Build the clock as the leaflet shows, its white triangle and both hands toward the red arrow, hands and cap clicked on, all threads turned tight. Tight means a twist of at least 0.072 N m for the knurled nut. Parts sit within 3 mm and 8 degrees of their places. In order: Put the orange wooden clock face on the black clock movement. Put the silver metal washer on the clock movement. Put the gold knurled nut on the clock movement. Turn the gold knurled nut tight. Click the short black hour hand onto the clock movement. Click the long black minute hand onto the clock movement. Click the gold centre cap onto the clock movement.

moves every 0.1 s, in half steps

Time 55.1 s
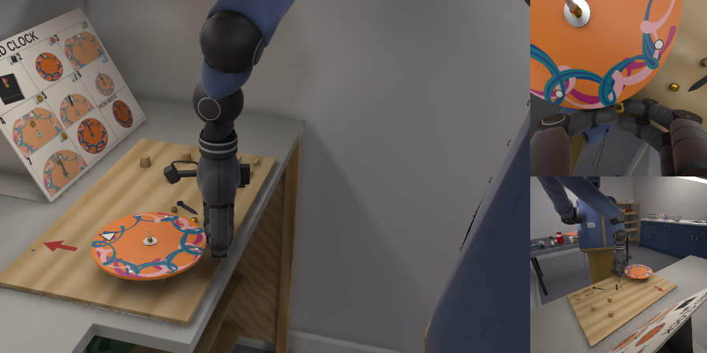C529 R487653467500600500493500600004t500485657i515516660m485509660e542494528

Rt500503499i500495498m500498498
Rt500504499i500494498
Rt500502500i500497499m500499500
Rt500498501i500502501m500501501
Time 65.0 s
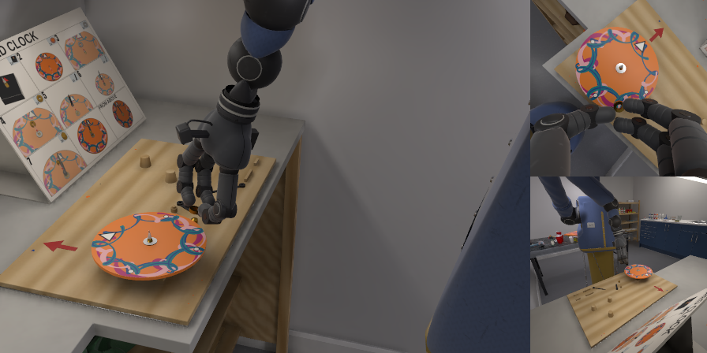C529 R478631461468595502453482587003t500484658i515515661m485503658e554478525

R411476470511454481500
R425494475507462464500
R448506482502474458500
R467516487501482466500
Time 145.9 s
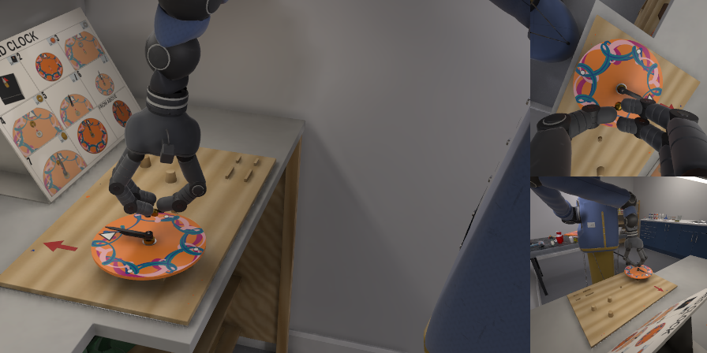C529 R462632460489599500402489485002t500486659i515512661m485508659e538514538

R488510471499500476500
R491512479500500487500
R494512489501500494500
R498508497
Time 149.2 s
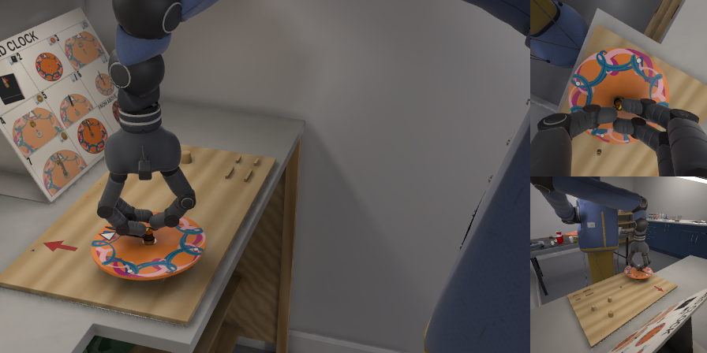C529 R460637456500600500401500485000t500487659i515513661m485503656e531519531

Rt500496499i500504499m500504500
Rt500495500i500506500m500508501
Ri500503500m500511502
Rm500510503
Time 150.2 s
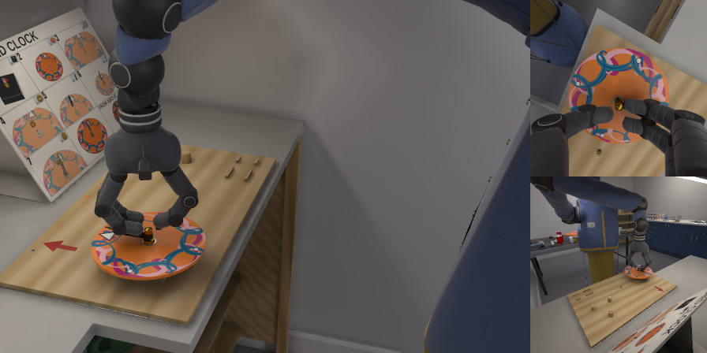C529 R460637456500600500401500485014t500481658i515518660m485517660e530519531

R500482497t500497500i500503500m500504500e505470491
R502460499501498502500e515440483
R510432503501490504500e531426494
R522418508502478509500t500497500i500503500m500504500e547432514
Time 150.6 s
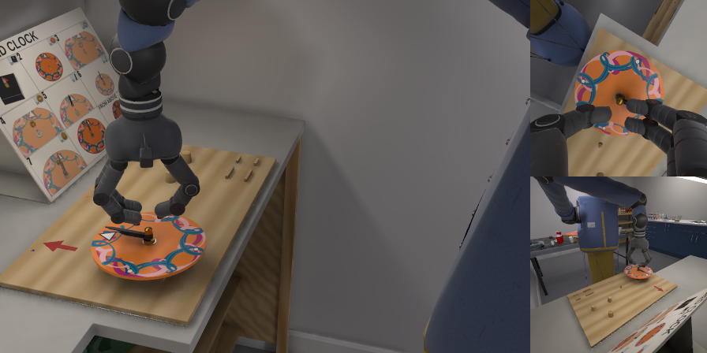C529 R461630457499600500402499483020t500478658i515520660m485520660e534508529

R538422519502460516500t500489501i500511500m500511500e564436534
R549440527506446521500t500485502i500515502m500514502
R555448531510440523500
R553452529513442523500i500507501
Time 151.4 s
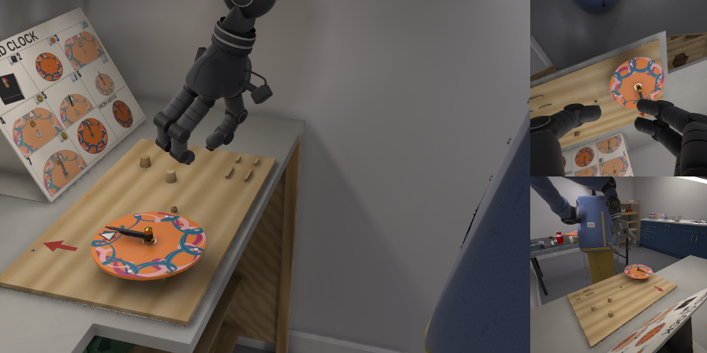C529 R479607468468595504443484419050t500463660i515536662m485535661e565486545

R524478512509474508500e542490521
R513486507506484505500
R506492501
hold
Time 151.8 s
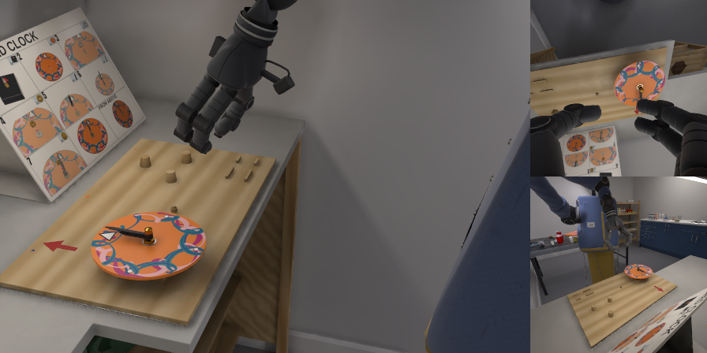C529 R483604470463593504456486412051t500463660i515536662m485536661e572484548

hold
hold
hold
hold
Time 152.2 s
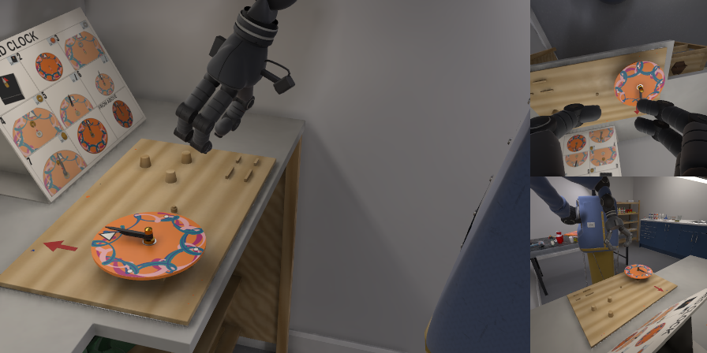C529 R483604470463593504455486412051t500463660i515536662m485536661e572484548

hold
hold
hold
hold
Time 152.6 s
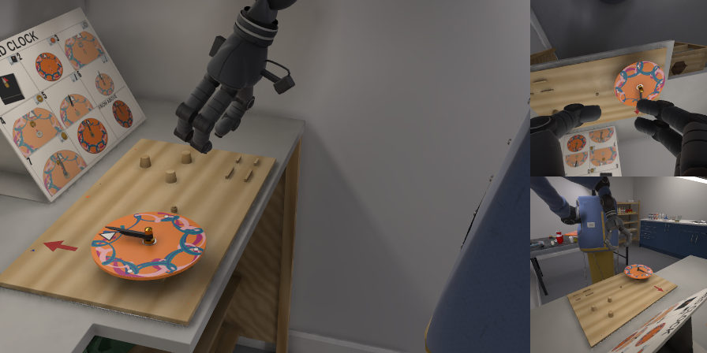C529 R483604470463593504455486412051t500463660i515536662m485536661e572484548

done
